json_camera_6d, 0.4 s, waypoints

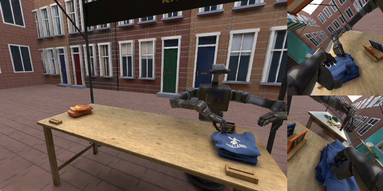R 554 254 939, 21 97 7, 79 -13 -60, 7, tips 16 41 120, 21 62 124, 4 63 124, -12 64 121, -28 66 109. L 763 194 815, -41 85 35, 85 49 -20, 59, tips 15 -9 124, 21 -84 125, 4 -84 125, -12 -85 122, -28 -87 110. Base. Camera 545, 0 -98 -22
{"right": {"position": [0.554, 0.254, 0.939], "rotation": [0.571, -0.184, 0.800, 0.792, -0.131, -0.596], "gripper": 0.007, "thumb": [0.016, 0.041, 0.120], "index": [0.021, 0.062, 0.124], "middle": [0.004, 0.063, 0.124], "ring": [-0.012, 0.064, 0.121], "little": [-0.028, 0.066, 0.109]}, "left": {"position": [0.763, 0.194, 0.815], "rotation": [0.338, -0.214, 0.917, 0.849, 0.489, -0.199], "gripper": 0.059, "thumb": [0.015, -0.009, 0.124], "index": [0.021, -0.084, 0.125], "middle": [0.004, -0.084, 0.125], "ring": [-0.012, -0.085, 0.122], "little": [-0.028, -0.087, 0.110]}, "base": [0.000, 0.000, 0.000]}

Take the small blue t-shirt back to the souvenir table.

{"right": {"position": [0.553, 0.254, 0.939], "rotation": [0.572, -0.184, 0.800, 0.792, -0.131, -0.596], "gripper": 0.000, "thumb": [0.016, 0.048, 0.119], "index": [0.021, 0.055, 0.123], "middle": [0.004, 0.057, 0.124], "ring": [-0.012, 0.058, 0.121], "little": [-0.028, 0.059, 0.109]}, "left": {"position": [0.763, 0.194, 0.815], "rotation": [0.338, -0.214, 0.917, 0.849, 0.489, -0.199], "gripper": 0.060, "thumb": [0.015, -0.009, 0.124], "index": [0.021, -0.084, 0.125], "middle": [0.004, -0.084, 0.125], "ring": [-0.012, -0.085, 0.122], "little": [-0.028, -0.087, 0.110]}, "base": [0.000, 0.000, 0.000]}
